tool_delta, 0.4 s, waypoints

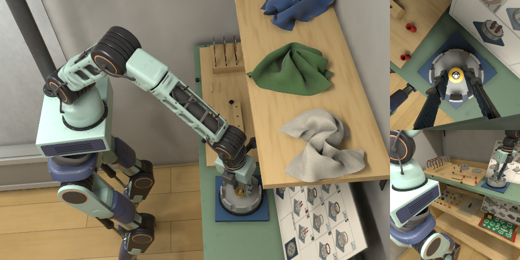R 30 1185 736, 10 98 15, 85 -1 -53, 36. Base. Camera 2109, -7 77 63, 100 9 0

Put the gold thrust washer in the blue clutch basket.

R499500504500500500494
